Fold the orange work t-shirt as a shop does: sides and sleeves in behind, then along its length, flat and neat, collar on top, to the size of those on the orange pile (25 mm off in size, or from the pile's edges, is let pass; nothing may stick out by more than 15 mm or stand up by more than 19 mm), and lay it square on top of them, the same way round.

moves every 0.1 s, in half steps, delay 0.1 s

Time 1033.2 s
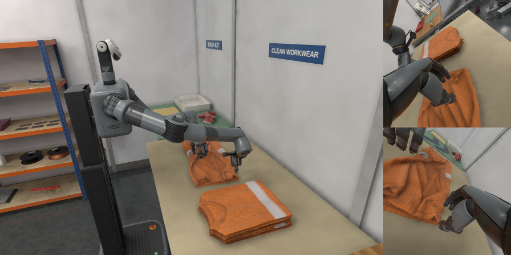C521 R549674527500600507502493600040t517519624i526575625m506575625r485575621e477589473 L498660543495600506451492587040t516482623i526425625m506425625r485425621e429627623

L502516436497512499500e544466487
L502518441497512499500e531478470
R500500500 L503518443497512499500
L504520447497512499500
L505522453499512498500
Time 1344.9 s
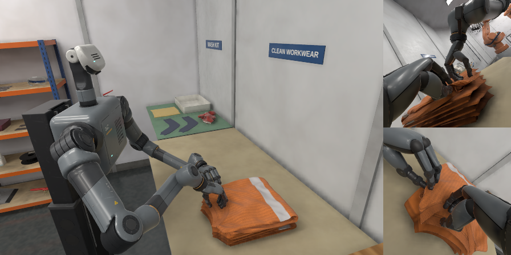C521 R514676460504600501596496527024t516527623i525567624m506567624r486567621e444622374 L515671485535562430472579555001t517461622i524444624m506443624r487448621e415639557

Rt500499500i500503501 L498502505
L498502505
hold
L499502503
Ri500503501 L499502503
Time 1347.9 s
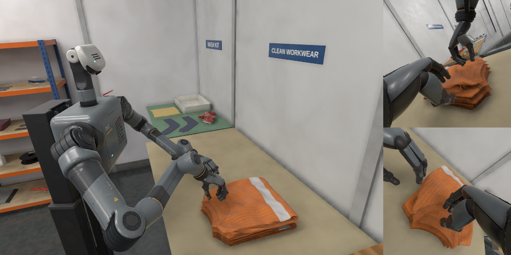C521 R513662457496600499596504527024t516526623i525567625m506567624r486567621e447617372 L510663493532584456431553550040t517482623i526425625m506425624r485425621e412619581

R498476486499500503500e506482487 L491480504509482518500
R498480484500500504500 L491480506509482518500
R496480484498500505500 L489480504511482517500
R497480482498500505500 L489480504513482516500
R496480480500500504500 L490480502511482517500
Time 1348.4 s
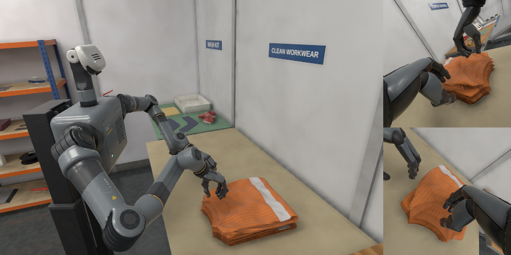C521 R512656453492600498596508527024t516526623i525567625m506567624r486567621e448613369 L507658495524592469416536541040t517482623i526425625m506425624r485425621e429593590

R494482481500500504500 L489480500511482517500
R496484480 L488480498511482517500
R496486480497500503500 L490480497511482517500
R496488478498500505500 L490480497511482517500
R496486480500500504500 L490482496511484517500e532478487
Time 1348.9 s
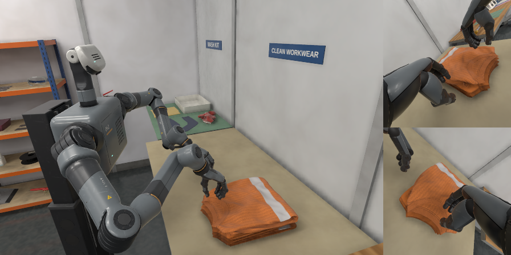C521 R511652448489599497596512527024t516526623i525567625m506567624r486567621e447609365 L504652495513597481406518528040t517482623i526425625m506425624r485425621e436583589

R496488480500500504500 L491482493510484515500
R496490480 L490484491509484516500
R496490480497500503500 L491486493509484516500
R496492480498500505500 L491486493510486513500
R495492483 L492486490510486513500
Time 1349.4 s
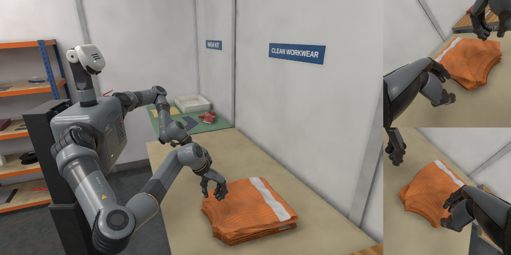C521 R510649442485599496595515527024t516526623i525567625m506567624r486567621e445606361 L501648494501600491401502513040t517482623i526425625m506425624r485425621e444579585

R495492483499500503500 L491488489509486511500
R497494482499500503500 L492492490507488512500
R498496484499500503500 L494494490506488510500
R497496486499500503500 L496496489506488510500
R497496488499500503500 L496498491506490509500
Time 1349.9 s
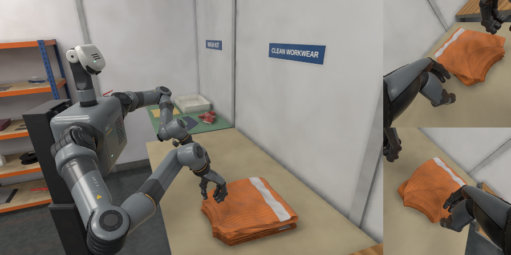C521 R509647437483598495595518527024t516526623i525567625m506567624r486567621e443604358 L498646491490599497400490500040t517482623i526425625m506425624r485425621e452579580

R498496490 L496498491505494507500
hold
hold
hold
R500500500
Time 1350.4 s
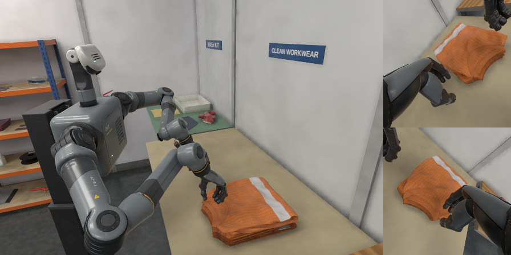C521 R509646436482598495595519526024t516526623i525567625m506567624r486567621e442603357 L497646490486599499401486496040t517482623i526425625m506425624r485425621e456580577

hold
L500502496501498502500
L501506487
L504508479499498503500
L506512476500498504500
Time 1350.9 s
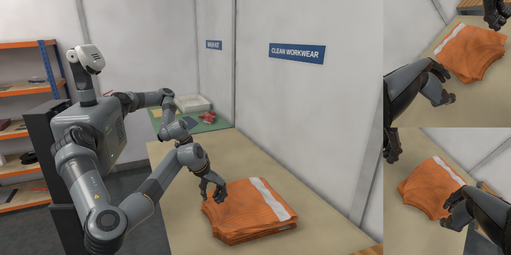C521 R509646436482598495595519526024t516526623i525567625m506567624r486567621e442603357 L497647488485599499401485495040t517482623i526425625m506425624r485425621e457581576

L505514474
L504516473500498504500
L504520473500498504500
L505522470500498504500e522514470
L506524472500496504500e520514470
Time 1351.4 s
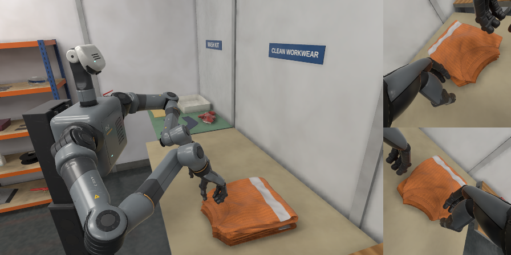C521 R509647436482598495595519526024t516526623i525567625m506567624r486567621e442603357 L499651481481598499402481494040t517482623i526425625m506425624r485425621e462585569

L505526474500496504500e517518472
L504530477500498504500e514518475
L504530479500498504500
L503530481500498504500
L502530484500498504500
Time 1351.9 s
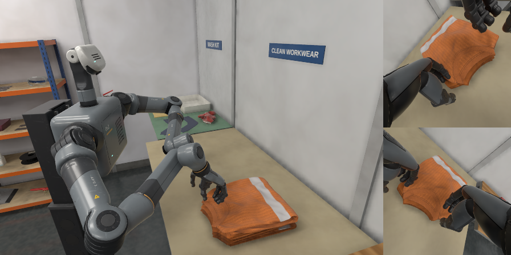C521 R509647436482598495595519526024t516526623i525567625m506567624r486567621e442603357 L500659474476597498403476491040t517482623i526425625m506425624r485425621e467590561

L501530487499498503500
L503528490499498503500
L501524493499498503500
L500520496499498503500
L501514497
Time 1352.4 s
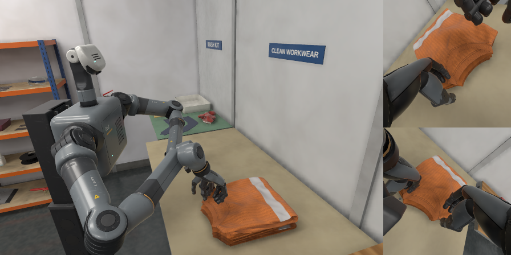C521 R509647436482598495595519526024t516526623i525567625m506567624r486567621e442603357 L501667471473596497404473489040t517482623i526425625m506425624r485425621e468595557

hold
hold
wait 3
L500502500
L500504500
L500506500
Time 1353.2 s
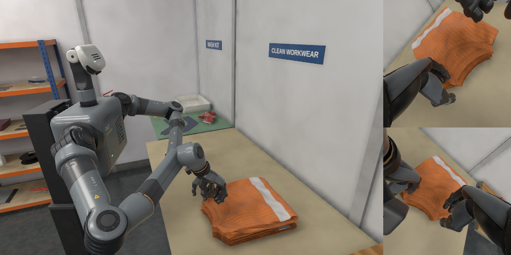C521 R509647436482598495595519526024t516526623i525567625m506567624r486567621e442603357 L501668471473596497404473489040t517482623i526425625m506425624r485425621e468596556

L500504500
L500504500
L500504500
L498504501
L498504501
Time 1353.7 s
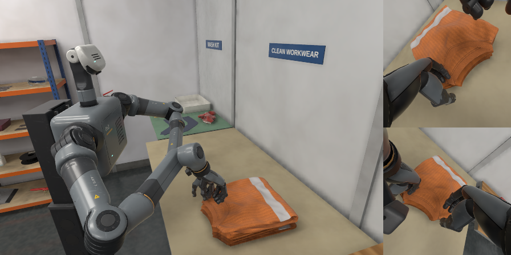C521 R509647436482598495595519526024t516526623i525567625m506567624r486567621e442603357 L501669471473596497405472489040t517482623i526425625m506425624r485425621e468596556

L500504500
L500504500
L500504500
L500504500
L500504500
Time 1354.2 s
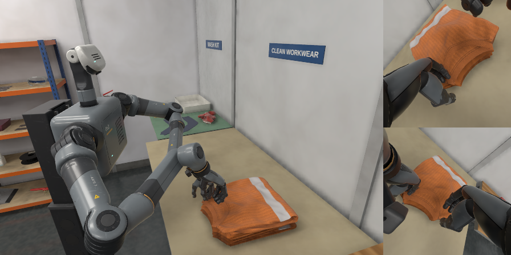C521 R509647436482598495595519526024t516526623i525567625m506567624r486567621e442603357 L501671471473596497404473489040t517482623i526425625m506425624r485425621e468597556

L500506500
hold
L498504501
L498504501
L500506500
